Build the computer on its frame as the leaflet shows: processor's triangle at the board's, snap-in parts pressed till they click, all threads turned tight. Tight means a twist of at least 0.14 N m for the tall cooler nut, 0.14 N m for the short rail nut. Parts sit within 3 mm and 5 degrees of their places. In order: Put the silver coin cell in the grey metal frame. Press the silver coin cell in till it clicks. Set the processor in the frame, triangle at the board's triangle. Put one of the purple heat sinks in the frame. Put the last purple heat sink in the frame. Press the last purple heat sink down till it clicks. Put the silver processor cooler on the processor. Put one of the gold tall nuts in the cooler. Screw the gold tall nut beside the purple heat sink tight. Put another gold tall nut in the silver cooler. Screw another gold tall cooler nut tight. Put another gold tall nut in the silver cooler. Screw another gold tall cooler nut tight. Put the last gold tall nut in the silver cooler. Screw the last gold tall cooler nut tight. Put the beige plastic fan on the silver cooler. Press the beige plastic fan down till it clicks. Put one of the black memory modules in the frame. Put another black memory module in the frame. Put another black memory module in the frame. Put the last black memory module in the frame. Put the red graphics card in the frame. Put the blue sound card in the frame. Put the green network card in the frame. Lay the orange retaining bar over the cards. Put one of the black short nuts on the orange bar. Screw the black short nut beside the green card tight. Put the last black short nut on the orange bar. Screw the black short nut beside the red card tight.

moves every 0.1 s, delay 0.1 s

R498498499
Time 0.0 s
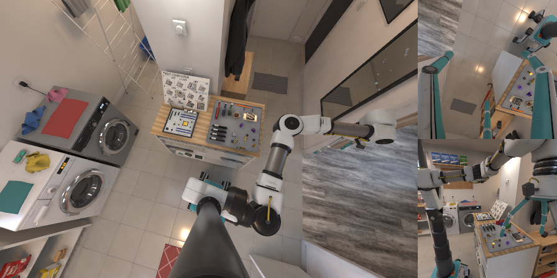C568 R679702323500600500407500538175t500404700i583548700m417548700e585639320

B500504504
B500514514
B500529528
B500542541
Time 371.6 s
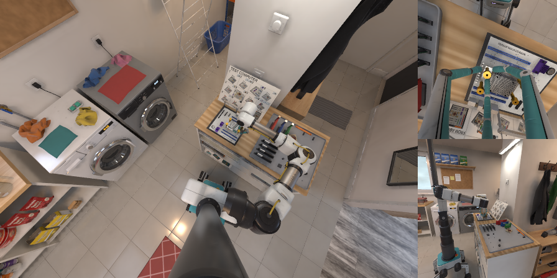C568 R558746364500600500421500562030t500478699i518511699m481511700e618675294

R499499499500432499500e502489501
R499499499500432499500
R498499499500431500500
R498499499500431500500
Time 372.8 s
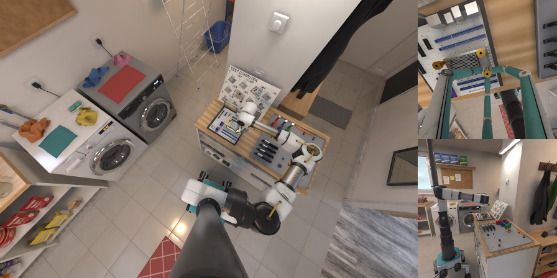C568 R558746364500600500525500403022t500482699i515509699m485509700e619666295

R498499499500476500500t500505500i496498500m505497500
Rt500505500i496498500m505497500
R499499499t500502499i497498499m504498498
Rt500507497i490493496m510495496
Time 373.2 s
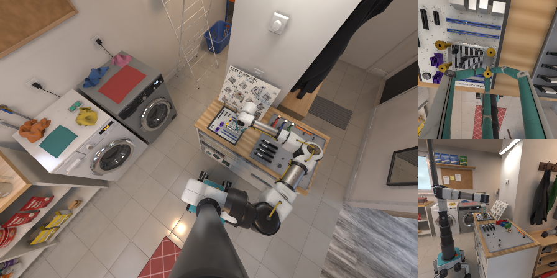C568 R558746365500600500554500416016t500486700i513508700m488506700e619664296

R499499499500503499500t500513495i483490493m517491493
R499499499500518499500t500515495i481489492m519490492
R499499499500535500500t500514495
R499499500500547500500
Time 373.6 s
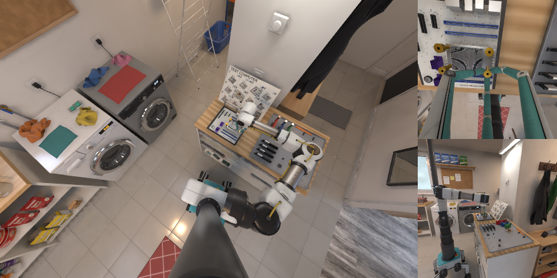C568 R558746364500600500544500410013t500487699i513507699m490505699e619665296

R499499500500551500500i480490492
R499499499500552500500e501505498
R499499499500553500500
R499499499500553500500
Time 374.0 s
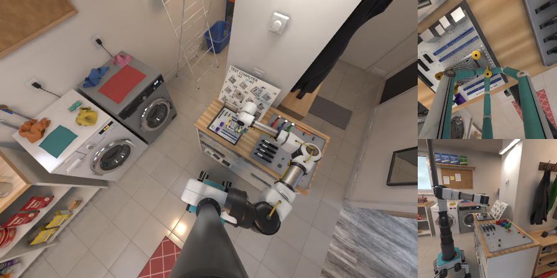C568 R559746364500600500484500401013t500487699i512507699m490505699e619667295

R499499499500553500500
R499499498500552500500e500504499
R499499498500552500500
R499499498500553500500
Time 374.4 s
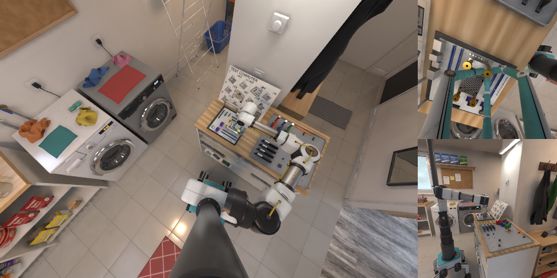C568 R559746365500600500428500430013t500487699i512507699m490506699e619669295

R499499498500553500500
R499499498500553500500
R498499497499551500500
R498498500500484500500i479494492m516486492
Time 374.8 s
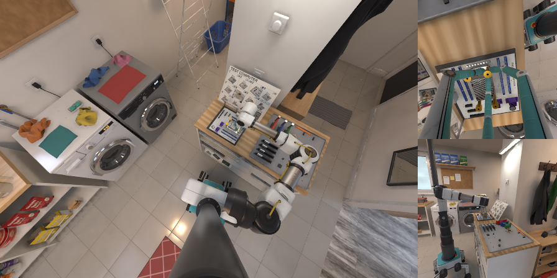C568 R559746364500600500401500487013t500487699i513504699m491509699e618671294

Ri479498493m515484492
Ri479499493m515483492
hold
hold
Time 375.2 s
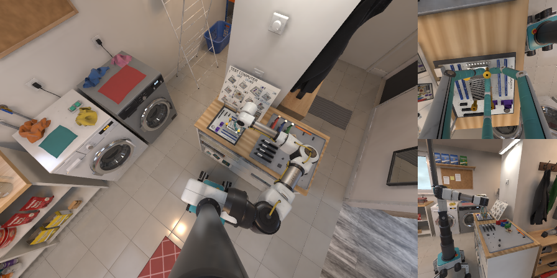C568 R559746365500600500406500467013t500487699i510506699m488507700e618671295

R498499500500502500500
hold
hold
hold
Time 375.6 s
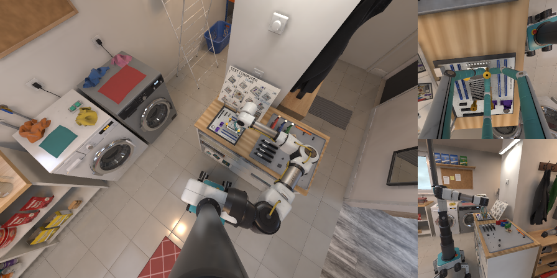C568 R559746365500600500405500468013t500487699i510506699m487507700e618671295

R498499500
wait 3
R498499501500497500500t500509497i487497495m513490494
R497498502501494500500t500503499i496499499m504497499
R497498502501491500500t500499500i501500500m499500500
R497499502501490500500t500499500i501501500m499501500
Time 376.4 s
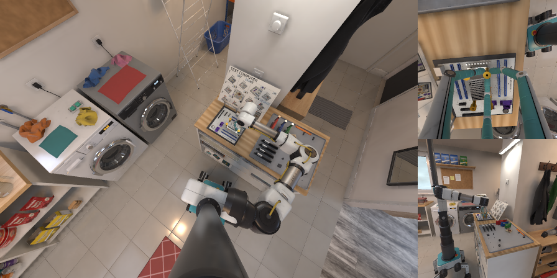C568 R559746365500600500406500465014t500487699i511506699m487507700e618671295

R498499501500492500500t500499500i501501500m498501500
Rt500498500i500501500m498501500
Rt500497499i501502499m497502500
hold
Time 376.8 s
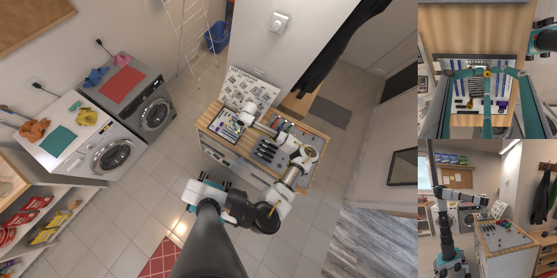C568 R558746365499600500410499456020t500484699i514507699m485508700e618671295

Rt500499500
Ri502501501
Rt500499501
Ri502501501
R500498499501500499500
Rt500504501i496497500m505497500
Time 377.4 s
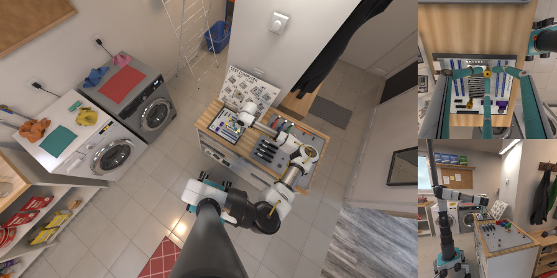C568 R558746365499600500410500456026t500481699i516510700m483510700e618671295

hold
R499499499t500505500i495497500m505497500
Rt500506500i499500500m505497500
Rt500506500m501499500
Rt500504498i493496497m507496497
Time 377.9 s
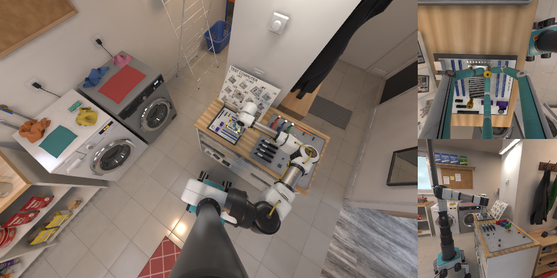C568 R559746365500600501410501456016t500486700i514508700m487507701e618671295

Rt500510495i484491494m515492493
Rt500512495i482489493m518490492
hold
Rt500512496m518491493
Ri482490493
Rt500513495m519491492
Ri481490492
Rt500514495m520490492
R499498499500505500500i480489492
R498498499499512500500t500514495m521490491
R498499499499519500500i479489491
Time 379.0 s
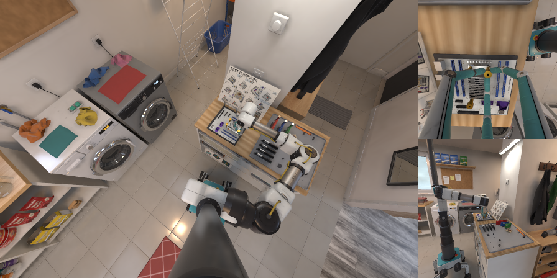C568 R559746365500600501410500457013t500488699i512507699m489506700e618671294

R498499499500522500500t500515495i478489491m522488491
R498499499500522500500t500516494i477489490m522487490
R498498499500520500500t500511496i482494493m516489493
R498498499500519500500i481496494m516488493
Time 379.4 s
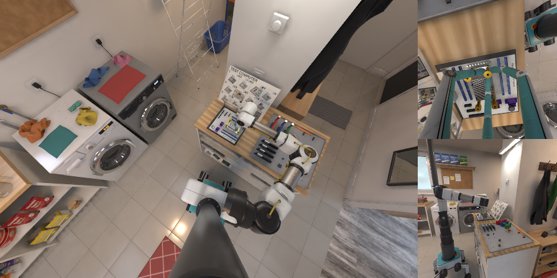C568 R559746365500600500402500480013t500488699i513504699m490508699e618672294

R498498500500517500500i481497494m515487493
R498498500500516500500i480498494m515486493
R498499500500515500500t500513496i478498493m516484492
R498499500500513500500t500515495i475497491m518482490
